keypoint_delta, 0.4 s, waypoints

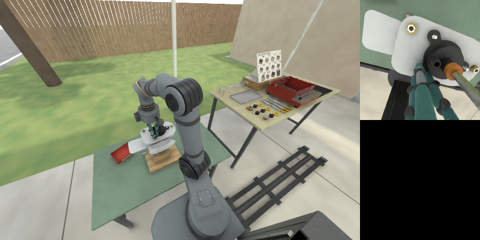R -152 537 466, 0 100 0, 2 0 100, 19. Base. Camera 863, 0 67 74, 100 0 0

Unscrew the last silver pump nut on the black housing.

R502499495497500495503500504 B500500500
